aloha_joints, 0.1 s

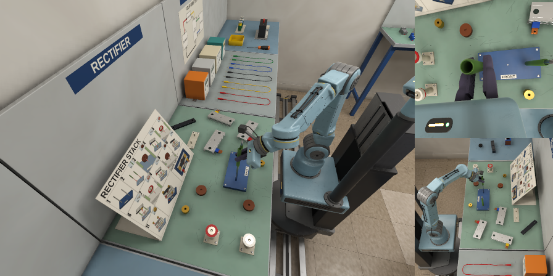R joints 1 4 55 108 -69 57 -116, 433 300 1063, 73 5 -68, 7 -100 0, 13. Torso joints 358. Base. Camera 416 805 1684, 18 -66 -73, -97 -24 -3
[0.016, 0.073, 0.965, 1.888, -1.197, 0.988, -2.023, 0.18, 0.358, 0.000, 0.000, 0.000]

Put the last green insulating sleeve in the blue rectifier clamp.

[-0.018, 0.113, 0.951, 1.973, -1.306, 0.944, -1.860, 0.00, 0.358, 0.000, 0.000, 0.000]
